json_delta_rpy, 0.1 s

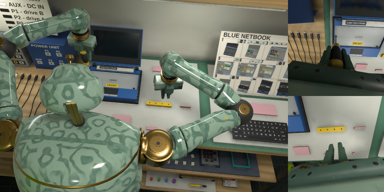R 411 -272 973, 5 1 -100, 17 -99 0, 13. L 554 100 1018, 0 1 -100, -19 -98 -1, 29. Base. Camera -251 -205 1842, 60 2 -80, 8 -100 3

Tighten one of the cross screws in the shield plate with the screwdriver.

{"left": {"position": {"x": 0.7, "y": -0.1, "z": 0.0}, "rotation": {"roll": 0.2, "pitch": 0.3, "yaw": -4.5}, "grip": 0.00}}
